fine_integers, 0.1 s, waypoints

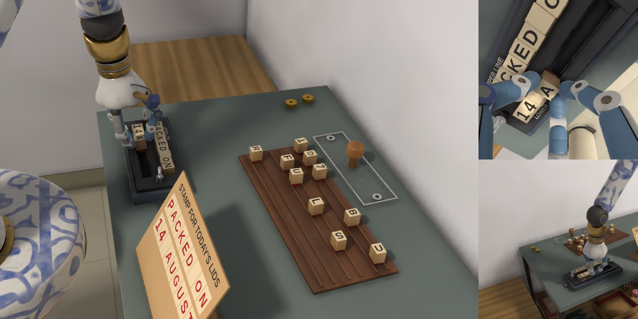R 335 296 852, 12 -1 -99, -99 -8 -12, 16, tips 0 -29 147, 7 5 147, -9 5 146. Base. Camera 270 -631 1499, 23 76 -61, 96 -27 3
33531,29628,85167,-22499,20793,-1486,1601,0,-2914,14728,667,528,14730,-910,496,14648,0,0,0

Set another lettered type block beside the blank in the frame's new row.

33799,29906,84755,-23005,21249,-298,212,0,-2502,14599,501,85,14577,-909,469,14614,21,-28,5
